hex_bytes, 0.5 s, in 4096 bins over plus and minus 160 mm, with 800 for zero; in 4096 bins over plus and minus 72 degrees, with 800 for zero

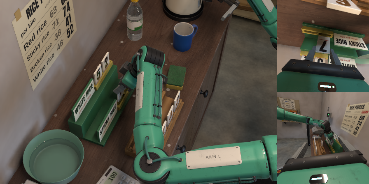R 249 1007 1145, -61 7 -79, -77 -28 57, 110. L -59 1195 950, -47 86 19, -38 -1 -92, 49. Camera 1316, 0 79 61, 100 0 0

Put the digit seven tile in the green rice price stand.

8008007FF8008008000008317FA84B800800800A80
